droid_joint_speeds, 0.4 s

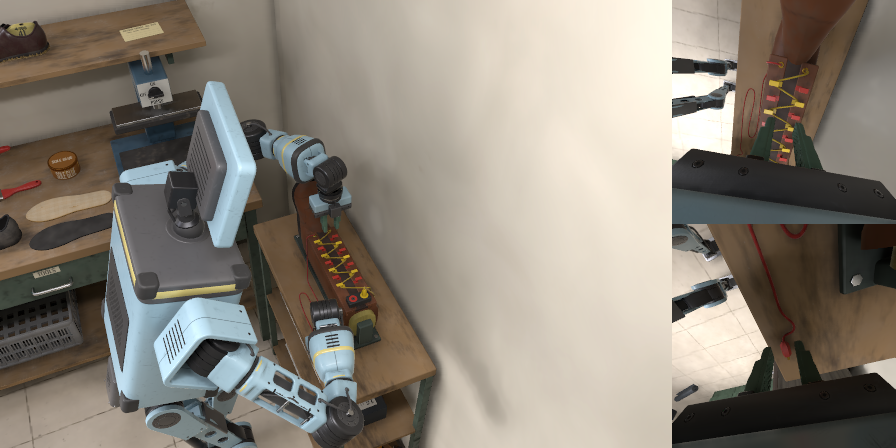R joints 67 39 -78 120 55 -104 172, 339 -182 32, -3 -20 -98, 100 -8 -1, 30. L joints 105 32 -80 101 90 -99 -21, 472 131 250, 0 0 -100, 100 -1 0, 26. Torso joints 473. Base. Camera -12 -1066 1617, 27 64 -73, 92 -38 0

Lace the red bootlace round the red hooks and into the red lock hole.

[-0.17, -0.03, 0.15, -0.06, -0.11, -0.08, 0.00, 0.75, 0.00, 0.00, 0.00, 0.00, 0.00, 0.00, 0.00, 0.76, 0.001, 0.000, 0.000, 0.000]
